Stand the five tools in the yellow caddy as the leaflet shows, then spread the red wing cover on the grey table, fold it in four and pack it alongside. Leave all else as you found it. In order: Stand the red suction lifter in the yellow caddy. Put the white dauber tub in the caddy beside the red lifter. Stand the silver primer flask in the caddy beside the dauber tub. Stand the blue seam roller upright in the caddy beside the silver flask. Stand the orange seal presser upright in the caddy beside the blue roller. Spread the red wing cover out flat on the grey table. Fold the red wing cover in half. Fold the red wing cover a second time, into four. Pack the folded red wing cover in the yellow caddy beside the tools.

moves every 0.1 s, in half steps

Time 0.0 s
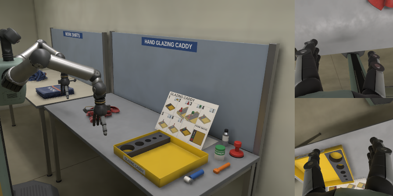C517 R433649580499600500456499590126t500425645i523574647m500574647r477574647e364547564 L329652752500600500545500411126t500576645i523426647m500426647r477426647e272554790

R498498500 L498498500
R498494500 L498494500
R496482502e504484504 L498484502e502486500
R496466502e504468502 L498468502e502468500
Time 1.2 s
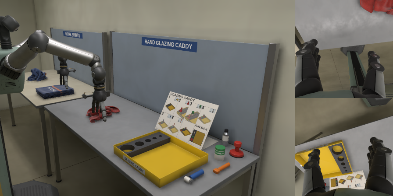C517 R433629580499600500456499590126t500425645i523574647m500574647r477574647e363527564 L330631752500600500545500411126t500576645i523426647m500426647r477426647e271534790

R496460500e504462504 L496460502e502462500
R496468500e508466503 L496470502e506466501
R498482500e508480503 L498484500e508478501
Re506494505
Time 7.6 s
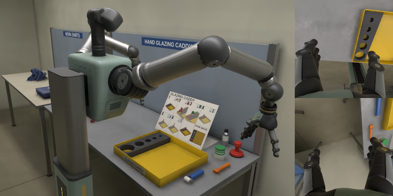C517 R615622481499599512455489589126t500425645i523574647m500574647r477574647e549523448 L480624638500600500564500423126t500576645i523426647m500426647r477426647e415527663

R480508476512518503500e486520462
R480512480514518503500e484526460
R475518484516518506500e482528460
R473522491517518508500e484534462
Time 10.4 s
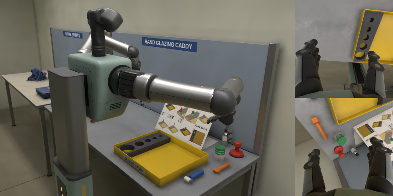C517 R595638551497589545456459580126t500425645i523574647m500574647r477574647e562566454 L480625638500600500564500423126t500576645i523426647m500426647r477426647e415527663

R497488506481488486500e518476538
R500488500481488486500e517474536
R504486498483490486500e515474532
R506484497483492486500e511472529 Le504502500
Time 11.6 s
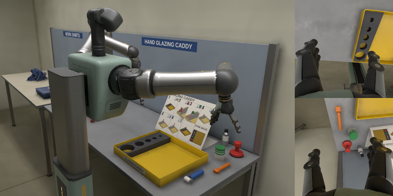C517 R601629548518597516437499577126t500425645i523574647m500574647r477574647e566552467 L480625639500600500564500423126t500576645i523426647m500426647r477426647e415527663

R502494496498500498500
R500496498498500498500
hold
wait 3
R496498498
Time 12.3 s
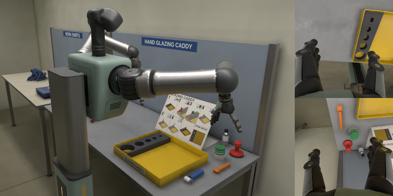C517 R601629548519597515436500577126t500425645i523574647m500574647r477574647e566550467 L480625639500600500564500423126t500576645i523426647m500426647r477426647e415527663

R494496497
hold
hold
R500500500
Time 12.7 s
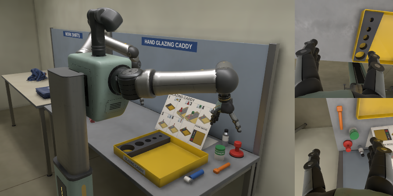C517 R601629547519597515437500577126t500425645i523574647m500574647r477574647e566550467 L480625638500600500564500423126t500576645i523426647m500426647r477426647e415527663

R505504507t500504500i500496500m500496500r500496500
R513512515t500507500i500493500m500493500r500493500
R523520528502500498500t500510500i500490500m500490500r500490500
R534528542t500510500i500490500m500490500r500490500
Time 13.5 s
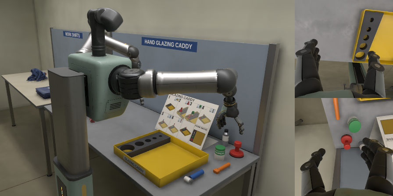C517 R614640562521596517437500577096t500440646i523554647m500554647r477554647e570555483 L480625639500600500564500423126t500576645i523426647m500426647r477426647e415527663

R541536548504500496500t500506500i500489500m500489500r500489500e505518569
R541536548505500494500t500508499i500489500m500489500r500489500e501516568
R543538548t500509499i500494500m500494500r500494500
R543536548502500496500t500510500i500495500m500495500r500495500
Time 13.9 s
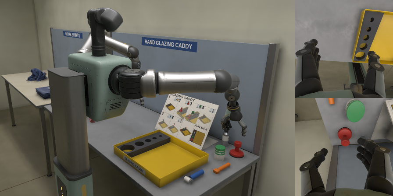C517 R624649573523596519436500577076t500448645i523542646m500542646r477542646e570559498 L480625638500600500564500423126t500576645i523426647m500426647r477426647e415527663

R542532546502500496500t500510500i500497500m500497500r500497500
R536532542502500496500t500501500i500498500m500498500r500498500
R525524531502500496500t500509500i500493500m500493500r500493500
R516514518t500499500i500499500m500499500r500499500
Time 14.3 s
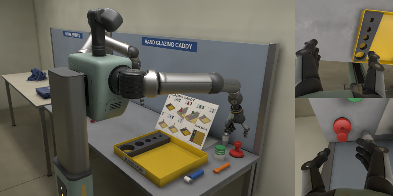C517 R631655582524595520436500577068t500454645i523540646m500540646r477540646e568565512 L480625639500600500564500423126t500576645i523426647m500426647r477426647e415527663

R507504507t500504500
Rt500503500
hold
hold
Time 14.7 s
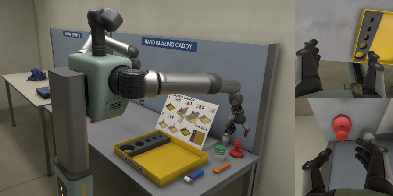C517 R633657584525595520436500577063t500457645i523538646m500538646r477538646e567566515 L480625639500600500564500423126t500576645i523426647m500426647r477426647e415527663

R498510496
R499526494
R499544492502500498500
R501554492
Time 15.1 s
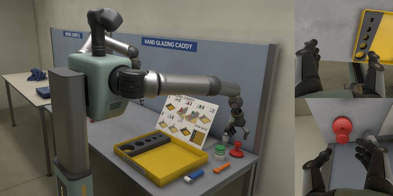C517 R633662583525594521436500577062t500459645i523538646m500538646r477538646e567569515 L480625639500600500564500423126t500576645i523426647m500426647r477426647e415527663

R501556492
R498548496
R496534496
R496520498
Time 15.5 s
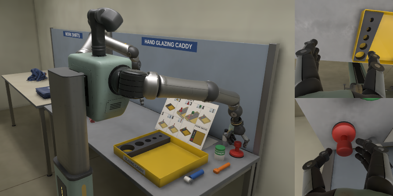C517 R634673582525594521436500577062t500459645i523538646m500538646r477538646e565576518 L480625639500600500564500423126t500576645i523426647m500426647r477426647e415527663

R496508498
hold
hold
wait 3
R498496496
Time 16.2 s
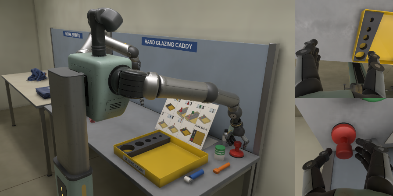C517 R634675582526594521436500577062t500459645i523538646m500538646r477538646e565577518 L480625639500600500564500423126t500576645i523426647m500426647r477426647e415527663

hold
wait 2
Rt500504500i500497500m500497500r500497500
Rt500507500i500493500m500493500r500493500
Rt500510500i500490500m500490500r500490500
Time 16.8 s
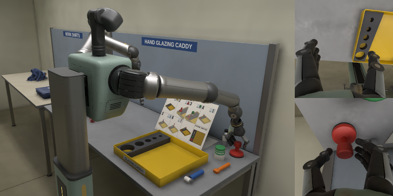C517 R634675582526594521436500577057t500461645i523536646m500536646r477536646e565577518 L480625639500600500564500423126t500576645i523426647m500426647r477426647e415527663

Rt500512500i500488500m500488500r500488500
Rt500512500i500488500m500488500r500488500
Rt500512500i500488500m500492500r500488500
Rt500512500i500488500m500502500r500488500
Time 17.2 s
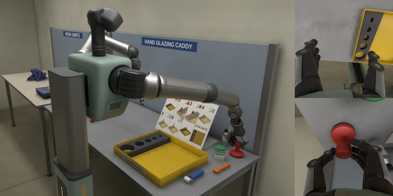C517 R634675582526594521436500577037t500472645i523523647m500527647r477523647e565577518 L480625639500600500564500423126t500576645i523426647m500426647r477426647e415527663

Rt500502499i500495500m500498499r500495500
Rt500511496i500497498m500491498r500498499
Rt500519492i500492496m500484496r500496497
Rt500520492
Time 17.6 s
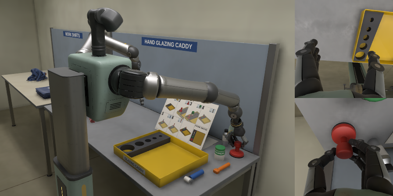C517 R634675582526594521436500577035t500474645i523521647m500528647r477517646e565577518 L480625639500600500564500423126t500576645i523426647m500426647r477426647e415527663

Rt500520493i500490497m500484496r500495498
Ri500489497m500483496
hold
Rm500482496
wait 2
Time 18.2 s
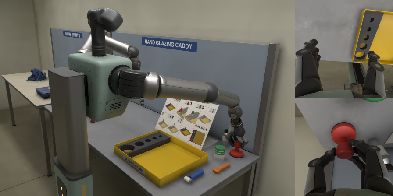C517 R634675582526594522436500577035t500476644i523521646m500528647r477513644e565577518 L480625639500600500564500423126t500576645i523426647m500426647r477426647e415527663

R496482498 L498500504500490500500
R494464499 L495502510500480498500
R494438499t500520493i500488496m500481495r500498499 L492504517502464496500
R488418499498498500500t500518493i500489496m500482495 L490504525502450496500
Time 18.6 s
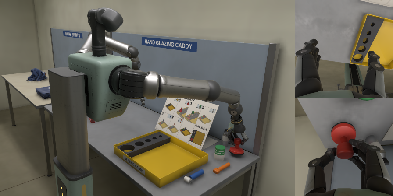C517 R633668582526594522436500577035t500476644i523521647m500528647r477513644e567572515 L479625641501600501575500434126t500576645i523426647m500426647r477426647e413528664

R472418495494490501500t500521492i500487496m500480495r500497499e508446483 L489506531503440494500
R452434497492478501500t500523491i500486495m500479494r500496499e508448481 L489508533503438494500e479512506
R428454499488466501500t500526489i500485494m500478493r500495498 L489508533501436494500e482512504
R410474499486456501500 L491506533501436494500e482512504
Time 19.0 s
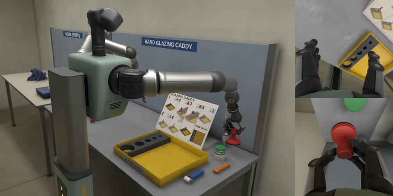C517 R624653582522595520425504566034t500476644i523521646m500528647r477511644e569561508 L477627649504600503597496475126t500576645i523426647m500426647r477426647e407531665

R400484498484452502500i500485495m500477493r500497499 L491508533501436494500
R398484500484450502500 L491506533501436492500
R396486500484450502500 L489506533499436492500
R396488500486450503500 L489506533499436492500
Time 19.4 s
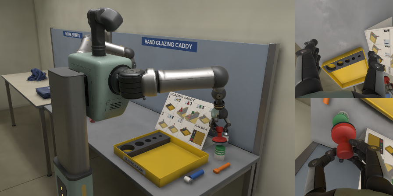C517 R601650582515598515406510533034t500476644i523521646m500528647r477511644e570555504 L475629656508600505597491524126t500576645i523426647m500426647r477426647e401536666

R398492500487448505500 L491508533499436492500
R396496500489448507500 L491508533499436492500e486510501
R396498500491448507500e497486514 L491506533499436492500
R398498500491448505500e496486518 L491506531497438492500
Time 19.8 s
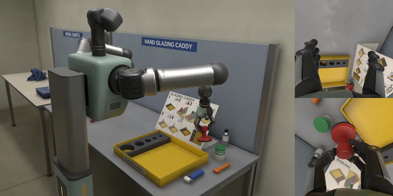C517 R581650582508599512400508498034t500476644i523521646m500528647r477511644e569552504 L474631663510599508577487563126t500576645i523426647m500426647r477426647e396539666

R396498500491448505500e496490524 L491508529497440490500
R396498500491450507500e493490531 L491506527497446490500
R396498500491448507500 L494502520497458494500
R396498500491448507500 L495500512498472496500
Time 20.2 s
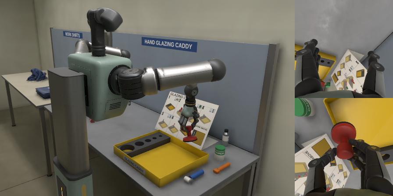C517 R556650582499600506411502455034t500476644i523521646m500528647r477511644e568549510 L472633671513599510540485591126t500576645i523426647m500426647r477426647e392542666

R396498498493448507500 L498498504
R398498498497448510500
R396498498499448510500 L500498496
R398500496501448510500
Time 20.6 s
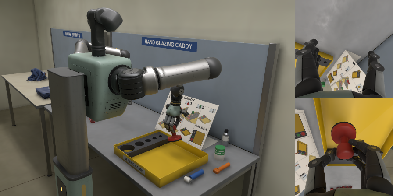C517 R533650581492600501436495424034t500476644i523521646m500528647r477511644e566549518 L471633671513599511535485593126t500576645i523426647m500426647r477426647e391542666

R396500498501448512500e486500543
R396498500501448512500e481498550
R398498500501450512500e477502554
R396500498501448512500
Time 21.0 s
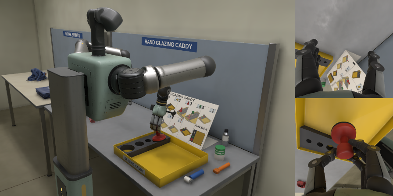C517 R513650581484599497466492406034t500476644i523521646m500528647r477511644e562549529 L472633671513599511535485592126t500576645i523426647m500426647r477426647e392542666

R398502496501448512500
R398508498503450512500
R400518498505452515500
R402526496505452515500
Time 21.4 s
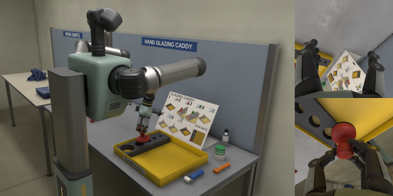C517 R490651581478597491505492400034t500476644i523520646m500528647r477511644e554553542 L471633671513599511535485592126t500576645i523426647m500426647r477426647e392542666

R408530497507454515500
R418528498507460513500
R440520498505472509500
R460514496503482506500
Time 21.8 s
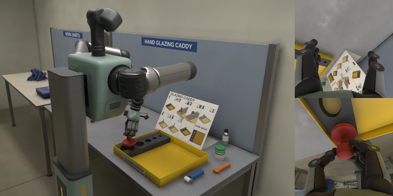C517 R469658581471595486539498408034t500476644i523520646m500528647r477511644e546559552 L471633672513599511535485592126t500576645i523426647m500426647r477426647e392542666

R480506496502490504500
hold
hold
Rt500525490r500496498
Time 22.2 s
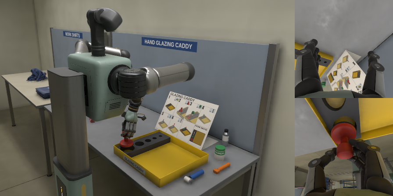C517 R467659581470594485543500410034t500476644i523520646m500528647r477511644e545560554 L472633671513599511535485592126t500576645i523426647m500426647r477426647e392542666

R500498498
L498498498500498500500
hold
R502500498
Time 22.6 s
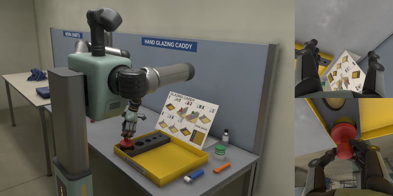C517 R467659581470594485543500410034t500476644i523520646m500528647r477511643e545560554 L471633672513599511534485593126t500576645i523426647m500426647r477426647e392542666

hold
hold
R500498496
hold
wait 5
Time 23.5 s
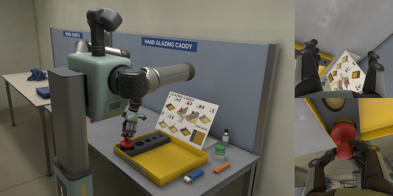C517 R467659581470594485543500410034t500476644i523520646m500528647r477511643e545560553 L471633671513599511534485593126t500576645i523426647m500426647r477426647e392542666

R502504496498500502500
R506510497496500504500
R508518497496500504500
R508522497498500504500
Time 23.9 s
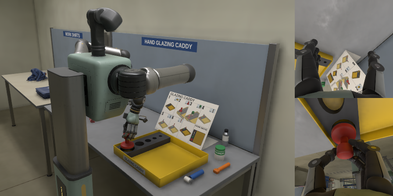C517 R469663581468593483543498410034t500476644i523520646m500528647r477511643e546562553 L471633672513599511534485593126t500576645i523426647m500426647r477426647e392542666

R502520496e498506502
R500516498e495504506
R498512498
R498508496
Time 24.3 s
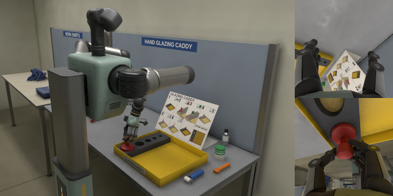C517 R469666580467593482543498410034t500476644i523520646m500528647r477511643e545564553 L471633672513599511534485593126t500576645i523426647m500426647r477426647e392542666

R500502498
hold
hold
hold
R500500498
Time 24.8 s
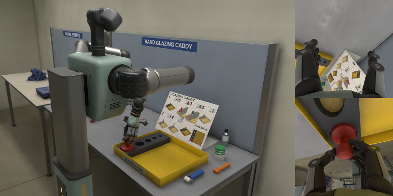C517 R469667581467593482543498410034t500476644i523520646m500528647r477511643e545565553 L471633671513599511534485593126t500576645i523426647m500426647r477426647e392542666

R500506498t500524491m500476492r500497499
R500512496
R500518496
R500520498
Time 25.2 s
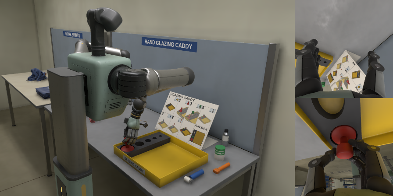C517 R469670581467593483543498410034t500476644i523520646m500528647r477511643e545567553 L471633671513599511534485593126t500576645i523426647m500426647r477426647e392542666

R498518496
R498514496
R500510498500500500500t500519494i500490497m500482495r500498499
Rt500507498i500496499m500494499r500499500
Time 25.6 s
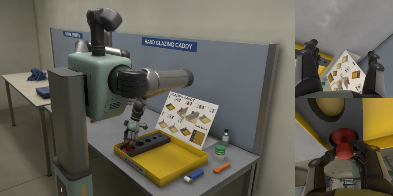C517 R469673581467593482543498410034t500476645i523520646m500528647r477511643e544569554 L471633671513599511534485593126t500576645i523426647m500426647r477426647e392542666

Rt500499500i500501500m500500501r500501500
Rm500501500
Rt500499500r500501500
Rt500499500i500500499m500500499r500502500
Rt500497500i500502500m500502500r500504500
Rt500493500i500509500m500506500r500513502
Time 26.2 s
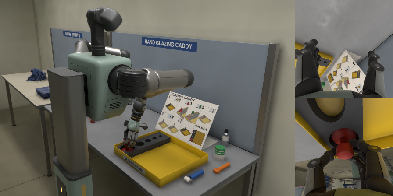C517 R469673581467593482543498410040t500473645i523523646m500530647r477513643e544569554 L471633672513599511534485593126t500576645i523426647m500426647r477426647e392542666

Rt500489500i500514500m500510500r500520503
Rt500489500i500516499m500510499r500524502
Rt500493500i500509500m500506499r500515501
Rt500496500i500503500m500501499
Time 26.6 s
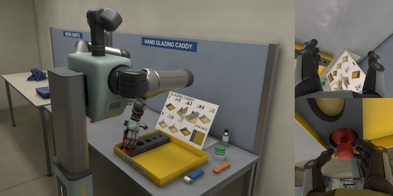C517 R469673581467593482543498410059t500463645i523537646m500540647r477535646e544569554 L471633671513599511534485593126t500576645i523426647m500426647r477426647e392542666

Rm500498500
Rm500497500
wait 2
R500484496
R500466496
